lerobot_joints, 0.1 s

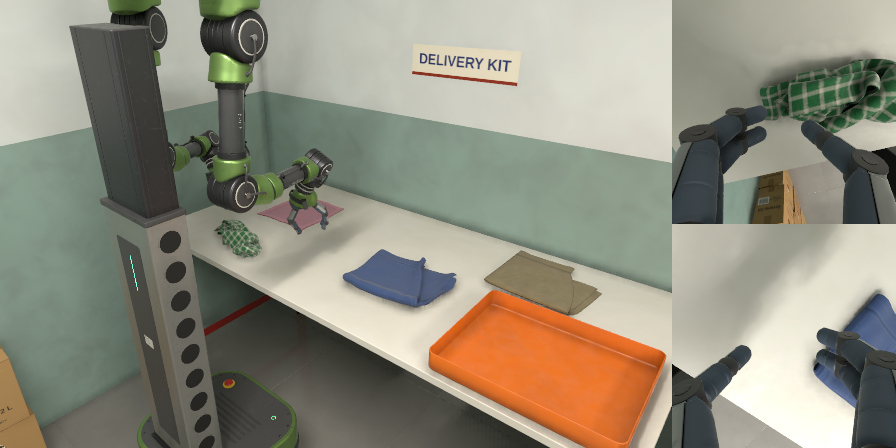R joints -5 -15 107 26 -108 44, 368 -153 958, 25 0 -97, 77 -61 20, 64, tips 0 -42 145, 12 40 147, -12 40 147. L joints 28 -11 99 29 -113 44, 342 299 932, 9 0 -100, -37 -93 -3, 33, tips 0 26 146, 12 -25 147, -12 -25 146. Torso joints 842. Base. Camera -708 -1268 1704, 66 61 -43, 67 -74 -2
{"right_j1.pos": -4.8, "right_j2.pos": -14.6, "right_j3.pos": 107.0, "right_j4.pos": 26.1, "right_j5.pos": -107.6, "right_j6.pos": 43.7, "right_grip.pos": 51, "right_thumb_x.pos": 0.0, "right_thumb_y.pos": -41.5, "right_thumb_z.pos": 145.2, "right_index_x.pos": 11.5, "right_index_y.pos": 40.0, "right_index_z.pos": 146.9, "right_middle_x.pos": -11.5, "right_middle_y.pos": 39.8, "right_middle_z.pos": 146.6, "left_j1.pos": 28.5, "left_j2.pos": -11.4, "left_j3.pos": 98.9, "left_j4.pos": 29.4, "left_j5.pos": -113.4, "left_j6.pos": 43.7, "left_grip.pos": 27, "left_thumb_x.pos": 0.0, "left_thumb_y.pos": 25.9, "left_thumb_z.pos": 145.7, "left_index_x.pos": 11.5, "left_index_y.pos": -24.8, "left_index_z.pos": 146.6, "left_middle_x.pos": -11.5, "left_middle_y.pos": -24.6, "left_middle_z.pos": 146.4, "t1.pos": 842.5, "forward.pos": 0.0, "left.pos": 0.0, "turn_left.pos": 0.0}

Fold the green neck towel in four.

{"right_j1.pos": -4.8, "right_j2.pos": -14.6, "right_j3.pos": 107.0, "right_j4.pos": 26.0, "right_j5.pos": -107.6, "right_j6.pos": 43.7, "right_grip.pos": 51, "right_thumb_x.pos": 0.0, "right_thumb_y.pos": -41.5, "right_thumb_z.pos": 145.2, "right_index_x.pos": 11.5, "right_index_y.pos": 40.4, "right_index_z.pos": 146.9, "right_middle_x.pos": -11.5, "right_middle_y.pos": 40.2, "right_middle_z.pos": 146.3, "left_j1.pos": 33.6, "left_j2.pos": -8.5, "left_j3.pos": 91.6, "left_j4.pos": 28.3, "left_j5.pos": -111.2, "left_j6.pos": 44.9, "left_grip.pos": 27, "left_thumb_x.pos": 0.0, "left_thumb_y.pos": 26.0, "left_thumb_z.pos": 145.8, "left_index_x.pos": 11.5, "left_index_y.pos": -25.1, "left_index_z.pos": 146.7, "left_middle_x.pos": -11.5, "left_middle_y.pos": -24.6, "left_middle_z.pos": 146.4, "t1.pos": 842.5, "forward.pos": 0.2, "left.pos": -0.2, "turn_left.pos": 0.0}
